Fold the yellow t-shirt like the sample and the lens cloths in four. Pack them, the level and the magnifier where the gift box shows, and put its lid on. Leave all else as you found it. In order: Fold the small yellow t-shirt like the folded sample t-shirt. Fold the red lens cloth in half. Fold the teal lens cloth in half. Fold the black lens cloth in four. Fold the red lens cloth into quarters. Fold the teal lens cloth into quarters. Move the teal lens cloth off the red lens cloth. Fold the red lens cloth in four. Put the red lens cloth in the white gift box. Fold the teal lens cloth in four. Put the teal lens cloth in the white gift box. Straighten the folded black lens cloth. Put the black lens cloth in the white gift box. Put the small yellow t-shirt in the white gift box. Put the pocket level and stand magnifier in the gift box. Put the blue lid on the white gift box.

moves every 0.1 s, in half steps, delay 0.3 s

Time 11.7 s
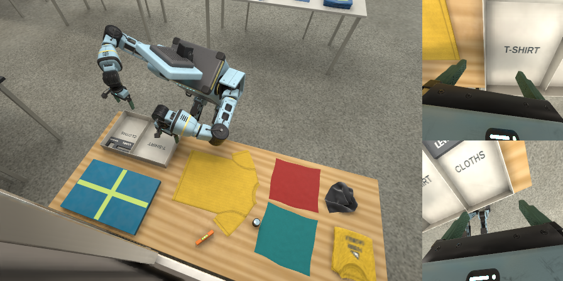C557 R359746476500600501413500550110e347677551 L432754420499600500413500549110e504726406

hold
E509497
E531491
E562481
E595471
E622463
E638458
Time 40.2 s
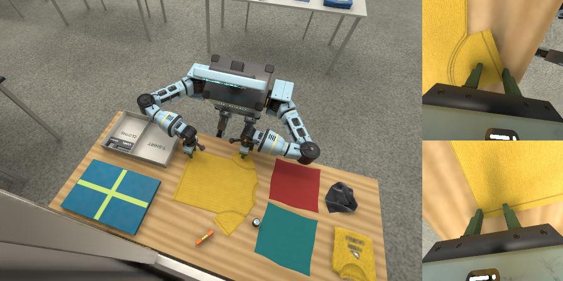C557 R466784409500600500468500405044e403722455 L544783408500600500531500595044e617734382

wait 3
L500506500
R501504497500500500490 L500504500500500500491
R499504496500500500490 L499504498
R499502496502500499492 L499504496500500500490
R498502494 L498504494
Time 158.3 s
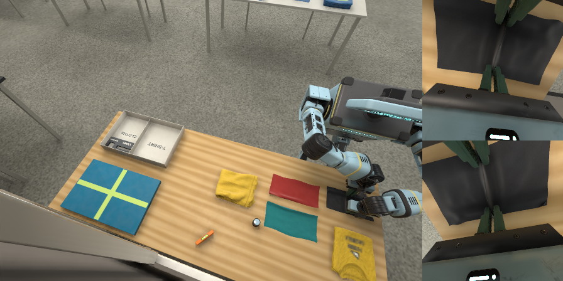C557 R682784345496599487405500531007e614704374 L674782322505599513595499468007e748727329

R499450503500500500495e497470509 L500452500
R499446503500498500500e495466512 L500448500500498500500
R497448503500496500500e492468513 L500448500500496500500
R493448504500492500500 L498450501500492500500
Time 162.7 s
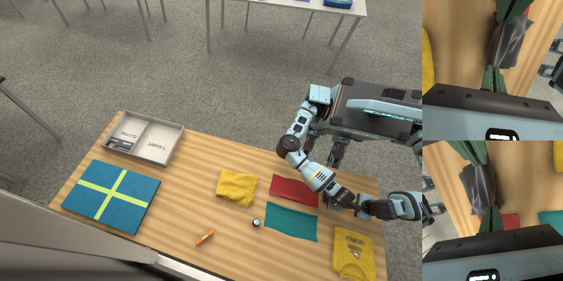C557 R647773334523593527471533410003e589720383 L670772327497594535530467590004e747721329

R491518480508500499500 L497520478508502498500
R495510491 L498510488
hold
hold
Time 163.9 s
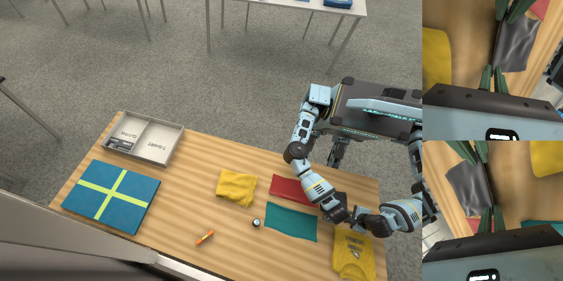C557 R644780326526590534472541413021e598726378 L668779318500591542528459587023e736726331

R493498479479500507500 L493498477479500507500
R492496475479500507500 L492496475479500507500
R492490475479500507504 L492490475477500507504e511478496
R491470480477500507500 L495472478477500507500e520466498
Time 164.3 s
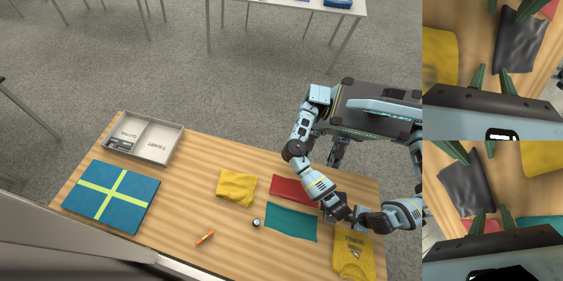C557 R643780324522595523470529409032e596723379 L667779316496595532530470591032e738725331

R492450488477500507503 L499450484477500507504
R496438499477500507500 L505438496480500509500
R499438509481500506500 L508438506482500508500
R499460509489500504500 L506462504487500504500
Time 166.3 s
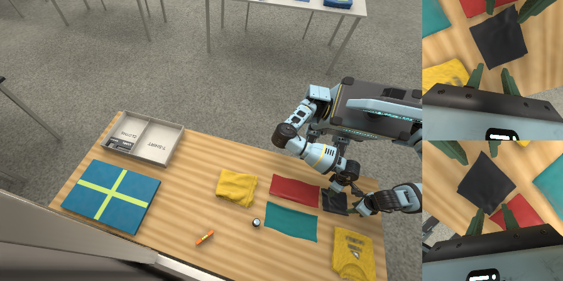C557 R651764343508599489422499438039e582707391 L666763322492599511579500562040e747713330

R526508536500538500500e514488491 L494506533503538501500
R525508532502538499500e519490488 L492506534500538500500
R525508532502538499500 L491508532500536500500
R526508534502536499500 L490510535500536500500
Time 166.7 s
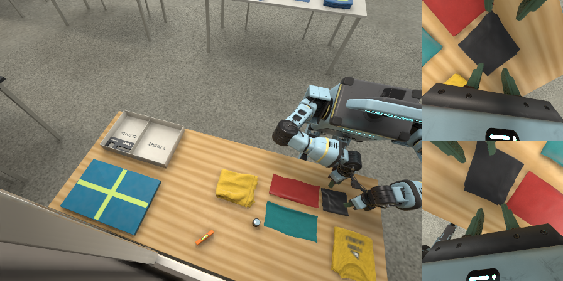C557 R656765353505599487407499463039e582703392 L666764329495599514593500537040e746714330

R527508531500536500500 L492508534500536500500
R525508532500538500500 L494506533500536500500
R525508532502538499500 L492508534500538500500
R525508532502538499500 L490508535501538502500
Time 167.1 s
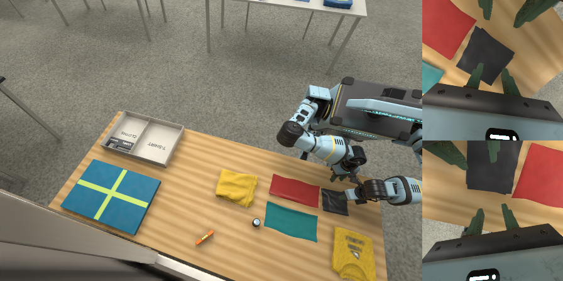C557 R661766360501599486400500490039e586701389 L664765336499599514600500509040e742715331

R525508532500536500500 L491508532501536502500
R521508525500530500500 L494506527500528500500e482500504
R514504519500520500500e518490492 L497504518500520500500e486494502
R507502510500510500500e511490496 L499502509
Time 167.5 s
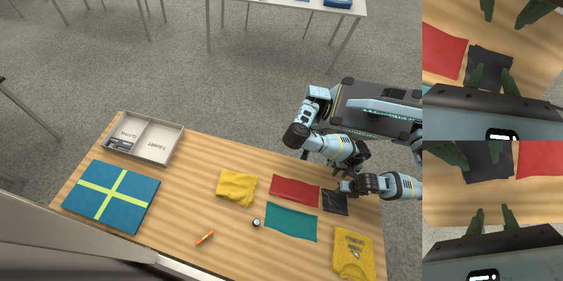C557 R667769368497599486403500522039e594699384 L662767344503599514597500477040e738717331

L499500504500504500500
hold
hold
hold
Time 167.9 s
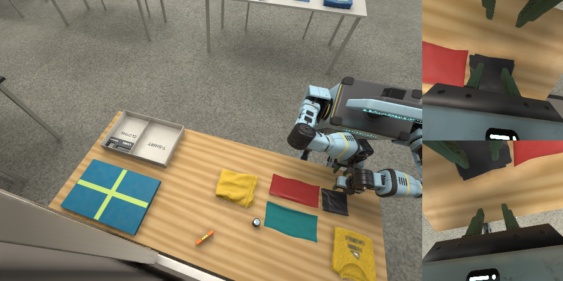C557 R670769370495599487405500532039e597697383 L662768347504599513595500468040e736716332

B501497500
B504492500
B507487500
B510481500
B512476500
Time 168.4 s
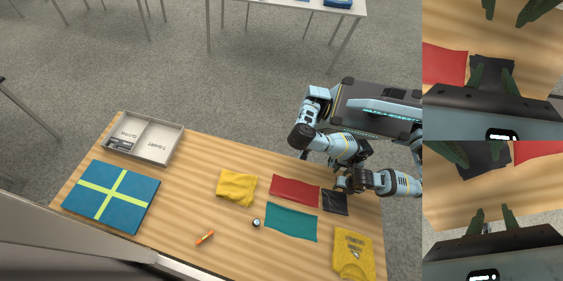C557 R669769370495599487405499531039e596697383 L662768347504599513595500468040e736716332

B513473500
B515470500
B517467500
B518465501
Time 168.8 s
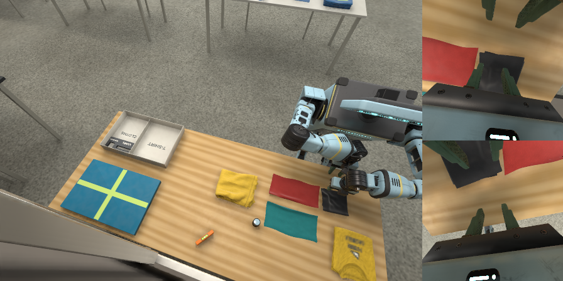C557 R661769369495599487405499531039e588697382 L653768346504599513595500468040e727716330

B518464501
B517464500
B517466500
B516468500
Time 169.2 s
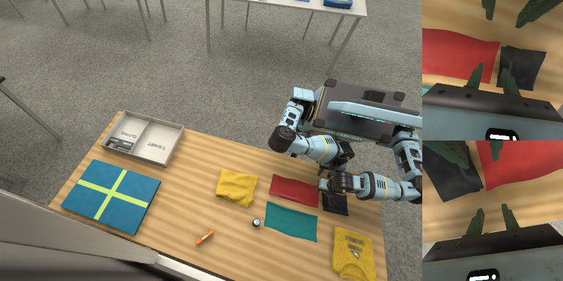C557 R645769366495599487405500531039e572697379 L637768343505599513595500468040e711716328

B515470500
B514473500
B511477500
B509482500
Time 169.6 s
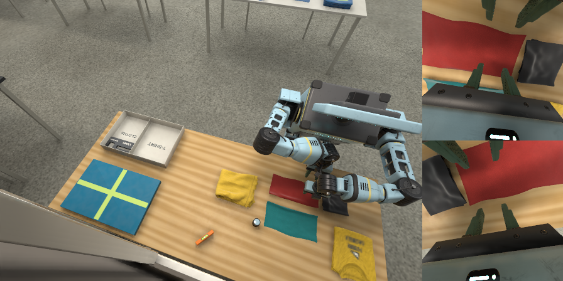C557 R626769363495599487405500531039e552697376 L618768340505599513595500468040e691716325

B507487500
B504492500
hold
hold
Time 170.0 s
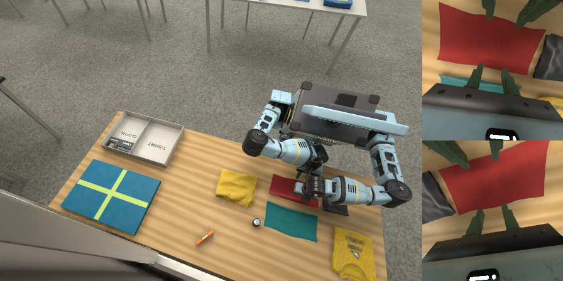C557 R615769362495599487405500531039e542697375 L608768339505599513595500468040e682716324

hold
hold
hold
R498520501 L499520503
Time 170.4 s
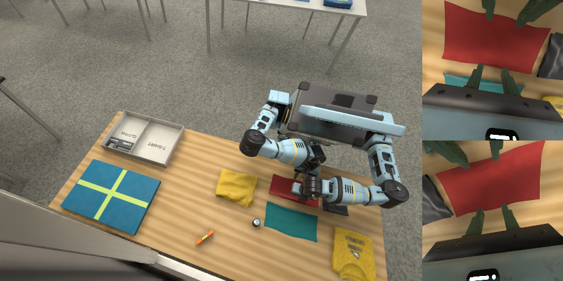C557 R614769362495599487405500531039e542697375 L607768339505599513595500468040e681716324

R497540503 L497542505
R496550501 L497552505
R496546501 L497546505
R498526501 L499526503
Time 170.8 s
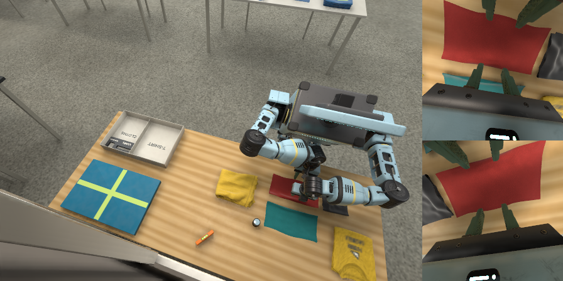C557 R614771362495599487405500531039e542698374 L607769339505599513595500468040e681717324

hold
R500500500 L500500500
hold
R500502500 L500502500
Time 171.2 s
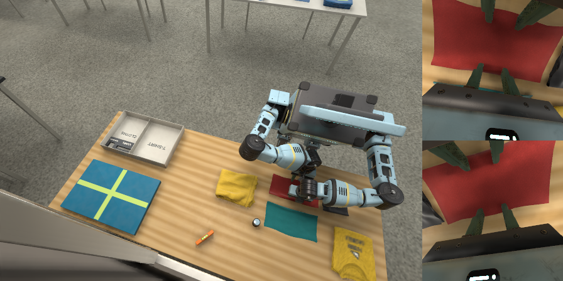C557 R613780362495599487405500531039e542704373 L606779340505599513595500468040e680723323

R501510502 L500510500
R501518502 L502516499500498500500
R502522499501500497500 L501520497
R502520499 L500520500
R500512500
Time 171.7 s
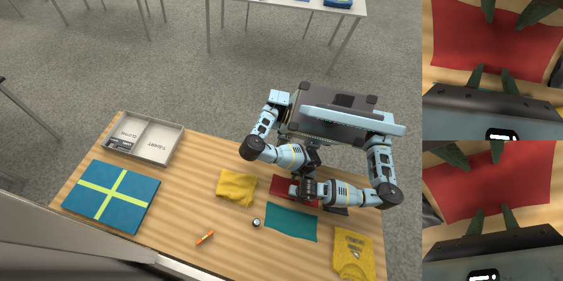C557 R613781362495599487405500531039e542704372 L606779340505599513595500468040e680723324

hold
L500504500
hold
hold
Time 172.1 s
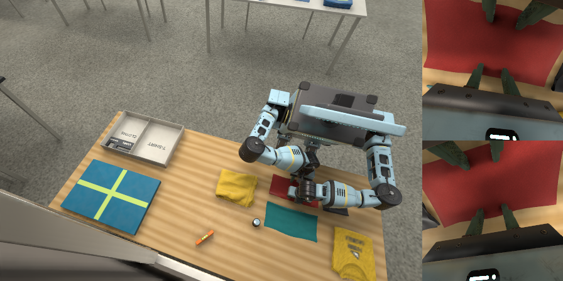C557 R614784362496599487405500531039e542707372 L606783340504599513595500469040e680725324

hold
R500504500500500500490 L500504500500500500490
R500504500500500500490 L500504500500500500490
hold
R500504500500500500503
R500504500500500500496 L500504500500500500495
hold
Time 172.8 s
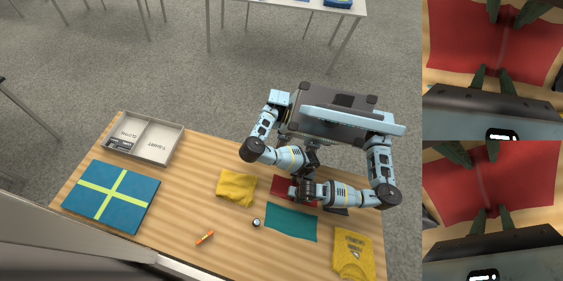C557 R614784362496599487405500531029e542707372 L606783340504599513595500469030e680725323

hold
hold
R498504501499502498491 L500504500500500500491
hold
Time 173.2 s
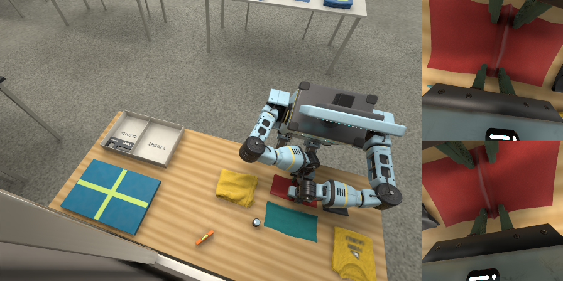C557 R614784362496599487405500531026e542707372 L606783340504599513595500469026e681725323

R500504500500500500500
hold
hold
R500504500500500500494 L500504500501500497494
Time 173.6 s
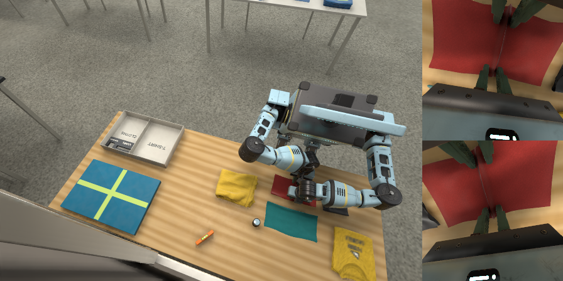C557 R614784363496599487405501532017e542707372 L606783340504599513595500469018e681725323

Le498494501
L502504499500500500500
hold
hold
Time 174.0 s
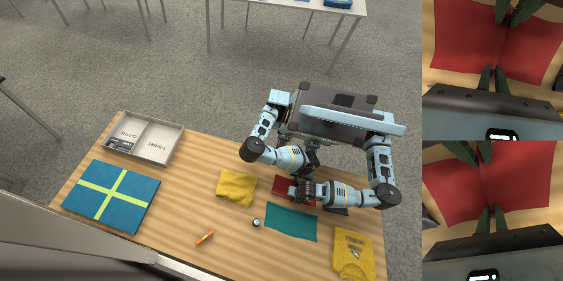C557 R614784363496599487405500531012e542707372 L606783340505599513595500469012e680725324

R500504500500500500495 L502504499500500500495
hold
L502504499501500497503
L500504500501500497495
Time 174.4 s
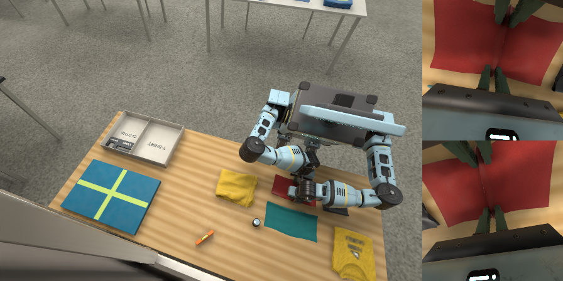C557 R614784363496599487405500531006e542707372 L606783340504599513595500469006e680724323

hold
hold
hold
hold
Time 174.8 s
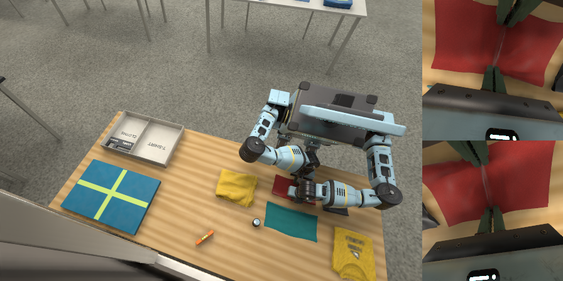C557 R614784362496599487405500531006e542707372 L606783340504599513595500469002e680724324

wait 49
R498492501e497488503 L500492500
R498476501e498476507 L499476498
R500456500 L499456498
R503444501 L502444499
R503438501500498500500 L506438498500496500500
R503438501502494499500 L508440498500494500500
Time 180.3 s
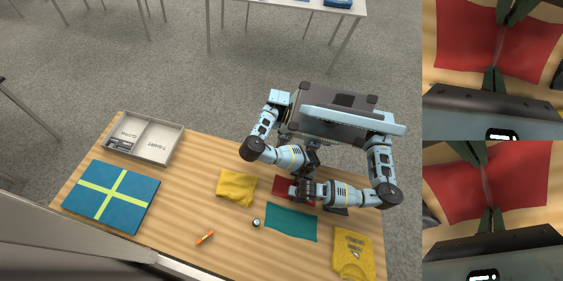C557 R614781363496599487405500531006e542703373 L606779340505599513595500469002e680722323

R504440501502490499500 L510442497500492500500e513464500
R504442501500490500500 L513442496500490500500
R506442500500490500500 L516442497500488500500
R508446499500486500500e502470512 L518444496500486500500
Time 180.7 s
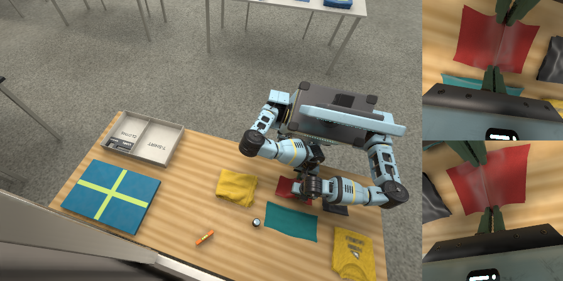C557 R614769363496599487404500529006e541697375 L607767340504599513596500471002e682717323

R514460498500476500500 L532460496499478498500
R522476495500468500500 L547476496500468500500
R527484492500464500500 L555484495500464500500
R527484492500464500500 L557484494500464500500e565486498
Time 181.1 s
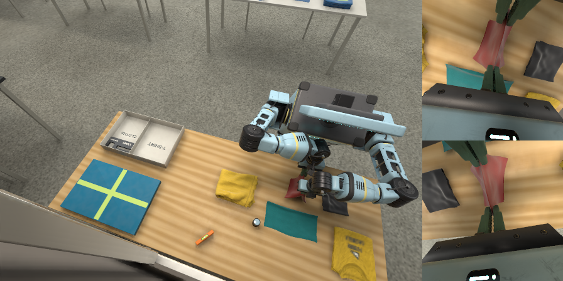C557 R615756362498599486402500521006e540691378 L610755339503599514598500480002e685710323

R525482492500464500500 L556484497500464500500e566482502
R525482494500464500500 L556482497500464500500
R525484494499464498500 L555482495502464499500
R525484492497464499500 L554484498501464497500
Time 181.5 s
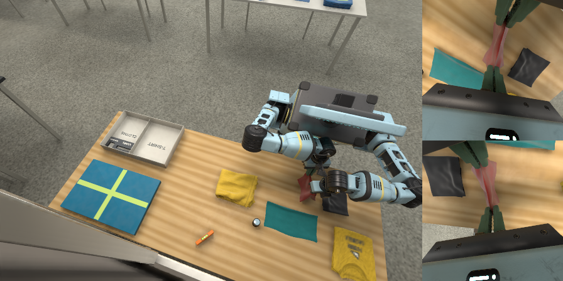C557 R621751361502599486400500492006e544691376 L623750338498599513600501509002e702706323

R527488492498464501500 L556490503499464498500
R532494494500464500500 L557494507500464500500
R536500493500464500500 L556498512500464500500
R537500492500464500500e529506486 L555500514500464500500e563492520
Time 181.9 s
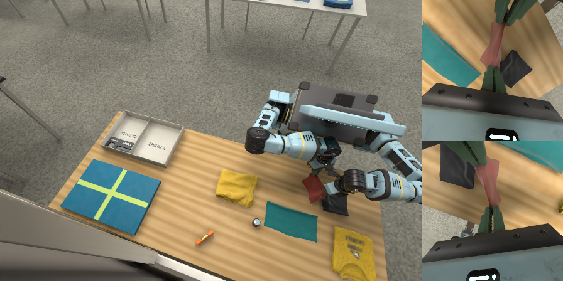C557 R626747359505599487405501468006e546692374 L634746337495599513595500533002e712705324

R537500492500464500500 L557500515500464500500
R536498493497464499500 L557498515502464499500
R536500493497464499500 L557498513501464497500
R536500493500464500500 L555500514499464498500
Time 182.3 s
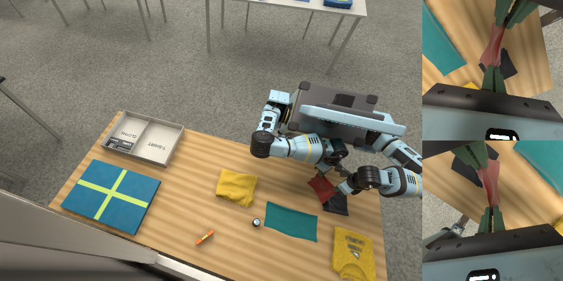C557 R634747358508599489418501443006e552694371 L646746339491599511582501557002e727704327

R536500493500464500500 L557500513500464500500
R536500495499464498500 L559500513500464500500
R536500495499464498500 L557500515502464499500
R536502495500466500500 L555502516502466499500e556504545
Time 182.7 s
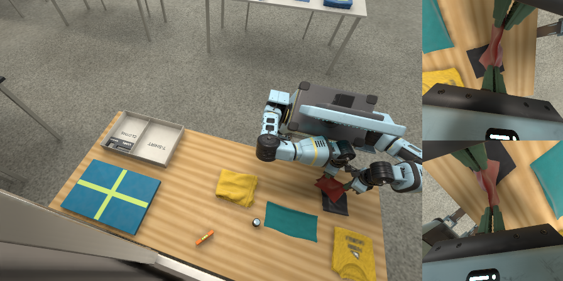C557 R642747356512599492440501420005e560697367 L660746343489599508560501580002e744705335

R536514501504474499500 L550514518505472496500
R531526505508482498500 L540526519509480495500
R513538489511490496500e510530491 L519538500511490494500
R495544472513496496500e489538493 L498542475513498494500
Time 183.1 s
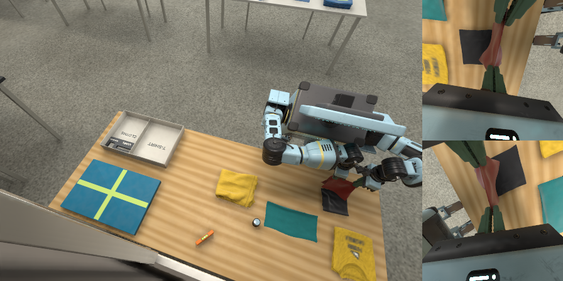C557 R651747355514599496462501407005e567701364 L673746346487599506537500593002e757707344

R485544461515500493500e487540493 L488542462515500495500
R482544457515502495500e486540496 L487542458515500495500
R485542459513502496500 L489540457513500496500
R485538459513500496500 L489538457513500496500
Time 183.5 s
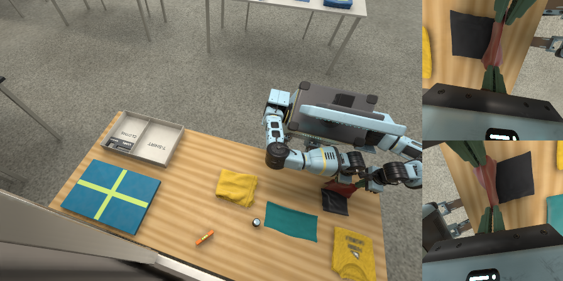C557 R653754353516599504469509405005e568706363 L676753345490599513531491595002e758710344

R485538459513500496500 L487538458513500496500
R484538457513502496500 L487538458513500494500
R484540457515500495500 L487538458515500493500
R485538459515500495500 L487538458515500495500
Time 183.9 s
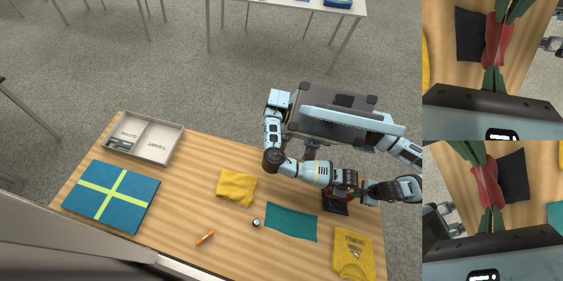C557 R650763344521597515470521407005e566715362 L673762336493597524530479593002e752714339

R485538459516500497500 L489538457515500495500e466512477
R485536459516500497500 L489536459515500495500
R487530466513502496500 L489528466511500496500
R490522476510502497500 L493520477508500498500
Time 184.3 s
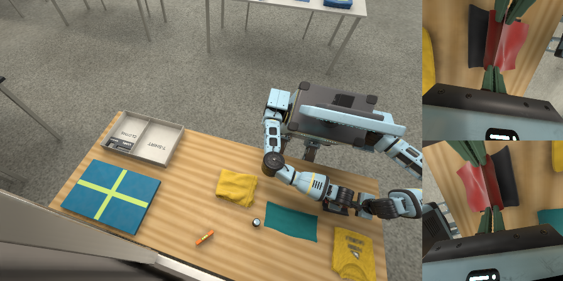C557 R647771334524593526471533410005e568724361 L670770327497594535529467590002e745718333

R494510487 L498508488
L501502496
R498500501 L500500500499500498500
hold
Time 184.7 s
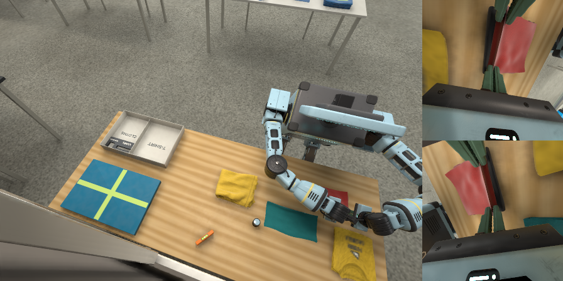C557 R645778327528589536472543414005e573730361 L667777319499590544528458586002e737721329

hold
hold
R497498497497498503513 L501496496498502501517
R494498495495498506524 L499496492494502502528
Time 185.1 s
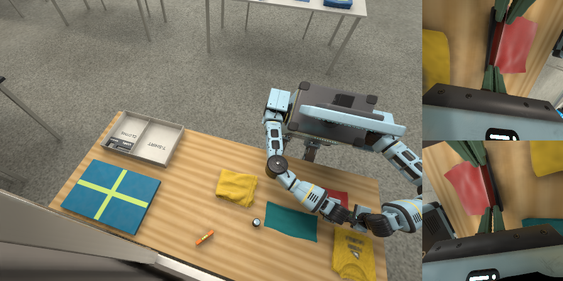C557 R645778327527589535472543414005e573730361 L667777319500590544528458586002e737721329

R496498493489500506500 L497496490489500504500
R497500490485500505505 L497498490485500505510
R495498485483500505500e492480501 L495500485483502505500
R493498479479500507500e495476497 L493500477480500509500
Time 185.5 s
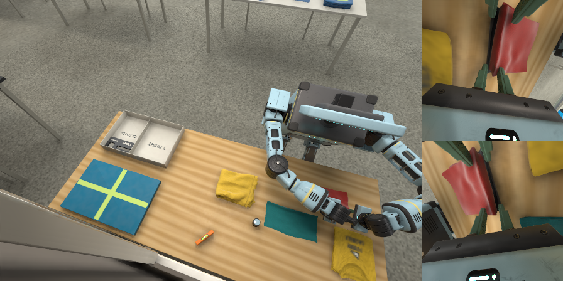C557 R644778326525591533471540413029e574729360 L667777318499591541529461587029e737721329

R492496473477500507500 L492496475478500509500
R492490475479500507505 L492488475479500507504
R492468482479500507500 L493468479479500507500
R493452490477500507503 L500452485477500507503e519472513
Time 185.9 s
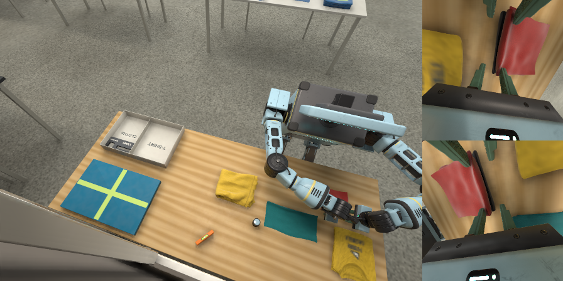C557 R643778322520596519470525408032e572725361 L666777314494596528531475592032e739720330

R496438499477500507500 L505440496477500507500
R499438509481500506500 L508440506481500506500
R499462509489500504500 L506462506489500504500
hold
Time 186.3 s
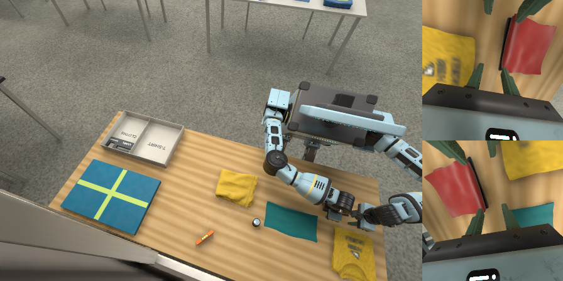C557 R641768319515599501469505405040e568716361 L665767311488599510532495595039e744715333

hold
hold
R494500502500508500500 L489500497500506500500
R487500504500516500500 L475500493500516500500
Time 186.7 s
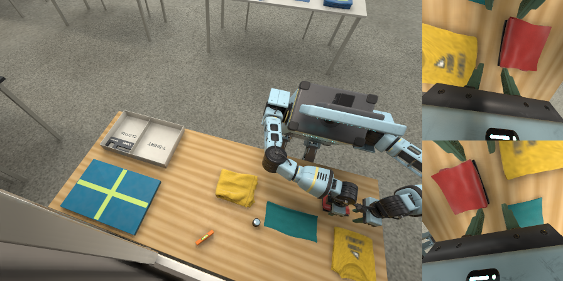C557 R641763320513599496469500405040e567713362 L666762311487599504532500595039e746713335

R477500505500524500500 L461502489500524500500
R470502505500530500500e473488507 L451504486500530500500
R466502506502534499500 L449502485500534500500
R467500508502534499500 L447502485500534500500e443494474
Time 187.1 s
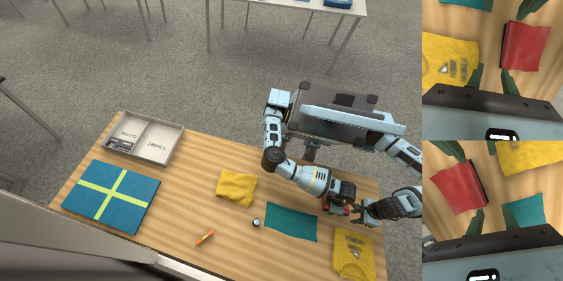C557 R639763320513599494461500408040e566712362 L663762310487599505539500592039e744713333

R467500508501534502500 L447502485500534500500e440494477
R469502508501534502500 L448502483500534500500e443498480
R469502508500534500500 L448502483501534502500
R468500506500534500500 L447502485501534502500
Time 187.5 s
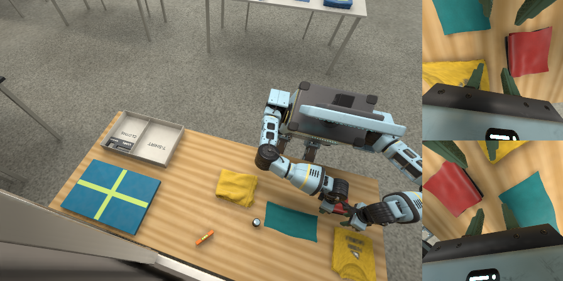C557 R632764322511599492439500420040e559711364 L651763307489599509561500579039e732713327

R467500508502534499500 L447502485500534500500
R467502508502534499500 L447502485498534501500
R468504504500534500500 L448504487498532501500
R469508501500534500500e480490510 L446508488500534500500
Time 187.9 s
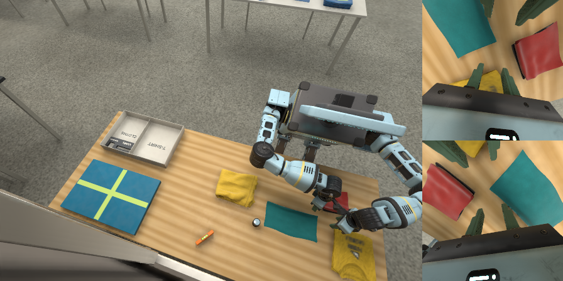C557 R625764324508599489421500439040e553709366 L639763304492599512580500560039e719714323

R470512499500534500500e483496507 L443512491500534500500
R472514496500534500500e485500507 L442514495500534500500
R471514495500534500500 L442516495498534501500
R471516495503534501500 L442518497500532500500
